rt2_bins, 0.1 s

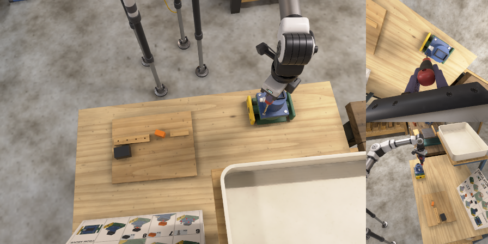R 842 75 236, 1 1 -100, -40 92 0, 31. Base. Camera 1072 -254 995, -34 6 -94, 43 90 -9

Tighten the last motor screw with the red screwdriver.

0 128 128 128 128 128 172 205 128 128 128
